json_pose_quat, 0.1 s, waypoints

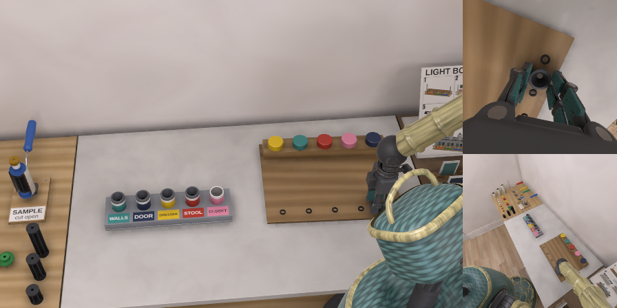R 458 -390 42, 0 1 -100, -86 52 1, 39. Base. Camera -207 633 1551, 54 -39 -75, -59 -81 0
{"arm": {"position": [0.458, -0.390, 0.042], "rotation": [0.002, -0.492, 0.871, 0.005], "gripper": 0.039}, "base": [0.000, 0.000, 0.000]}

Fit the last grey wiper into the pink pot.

{"arm": {"position": [0.460, -0.386, 0.070], "rotation": [0.002, -0.486, 0.874, 0.002], "gripper": 0.036}, "base": [0.000, 0.000, 0.001]}
